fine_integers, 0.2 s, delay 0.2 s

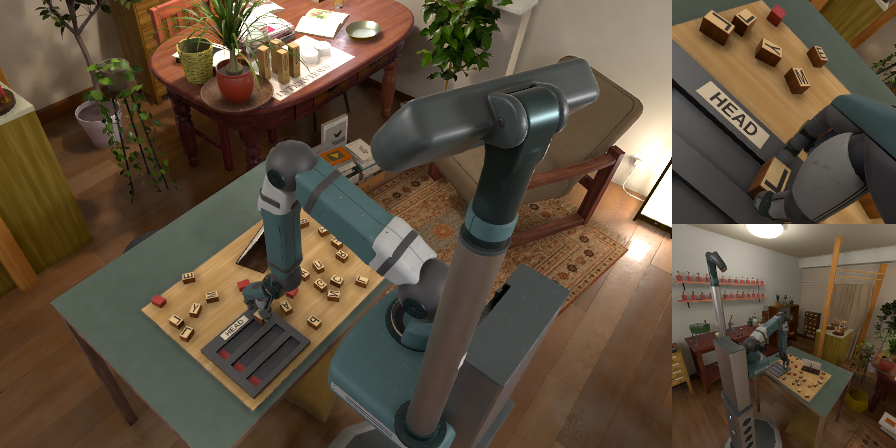R 491 67 46, -11 2 -99, 99 7 -11, 18, tips 15 24 124, 15 70 125, 6 44 69. Base. Camera -179 559 1247, 45 -53 -72, -75 -66 3
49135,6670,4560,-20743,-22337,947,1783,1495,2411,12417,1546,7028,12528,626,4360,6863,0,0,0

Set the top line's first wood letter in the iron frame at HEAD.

48870,6367,3907,-21390,-22787,-445,293,1448,2833,12328,1535,6697,12431,620,4365,6922,-6,0,-1
